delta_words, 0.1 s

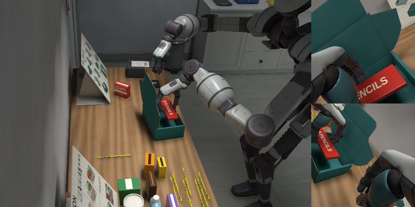R 83 960 1752, -6 100 -7, -62 -9 -78, 4, tips 21 46 154, 30 70 154, 6 71 154. L 126 1026 1491, -1 100 -1, 96 1 29, 49, tips 20 -19 153, 29 -88 154, 5 -89 154. Base. Camera 1147, 4 56 83, 100 -7 0

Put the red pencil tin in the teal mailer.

R right 0 close 1t500500500i500499500m500500500 L left 1 down 5 near 1 close 15t502474496i500516496m500509498 B500500500
